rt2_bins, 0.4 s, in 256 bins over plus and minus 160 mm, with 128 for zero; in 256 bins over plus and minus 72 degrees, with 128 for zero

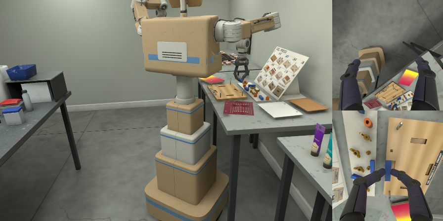R 367 -224 924, 0 0 -100, -65 76 0, 8, tips 0 -12 146, 0 13 146. L 392 429 1131, 0 0 -100, 99 -12 0, 126, tips 0 75 146, 0 -74 147. Base. Camera -1214 -739 1412, 74 54 -40, 57 -82 -6

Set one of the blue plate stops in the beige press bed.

0 129 145 90 127 128 125 255 128 128 128 128 128 128 128 128 128 128 128 128 0 128 128 128 128 128 128 128 128 128
